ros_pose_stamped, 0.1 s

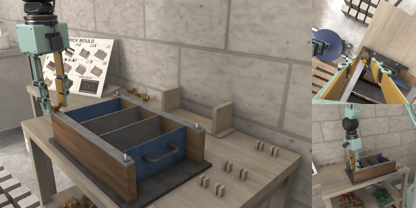R 537 192 150, 0 0 -100, 98 21 0, 48. Base. Camera 164 -610 448, 68 65 -35, 69 -73 -2
pose: {position: {x: 0.5373, y: 0.1923, z: 0.1501}, orientation: {x: 0.628, y: 0.778, z: 0.000, w: 0.001}}
gripper: {position: 0.0483}
base: {forward: 0.0000, left: 0.0000, turn_left: 0.000}

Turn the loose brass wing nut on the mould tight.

pose: {position: {x: 0.5380, y: 0.1925, z: 0.1500}, orientation: {x: 0.628, y: 0.778, z: 0.000, w: 0.000}}
gripper: {position: 0.0083}
base: {forward: -0.0001, left: 0.0000, turn_left: 0.000}
